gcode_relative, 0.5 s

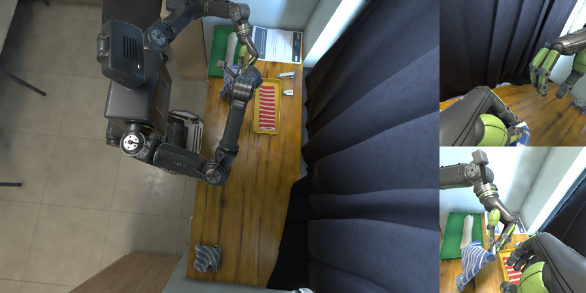R 421 70 1118, -22 16 -96, 60 80 -1, 25, tips 15 27 124, 21 67 125, 4 67 125, -13 67 122, -27 69 109. L 421 153 1061, -32 -76 -57, -92 40 -1, 0, tips 15 -39 125, 20 -50 126, 4 -48 126, -12 -47 122, -28 -49 109. Base. Camera 367 -360 1922, -2 20 -98, 100 8 0

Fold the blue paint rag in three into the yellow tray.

T1 G91 G1 X-1.2 Y-31.0 Z4.1 A6.6 B6.8 C-8.7 S35.2
T1 M100 (thumb) -0.1 -4.2 0.1
T1 M100 (index) -0.1 3.6 0.0
T1 M100 (middle) 0.0 4.8 -0.2
T1 M100 (ring) 0.0 3.7 0.0
T1 M100 (little) -0.1 4.3 0.0
T2 G91 G1 X3.1 Y6.0 Z27.0 A11.1 B-4.5 C4.0 S0.0
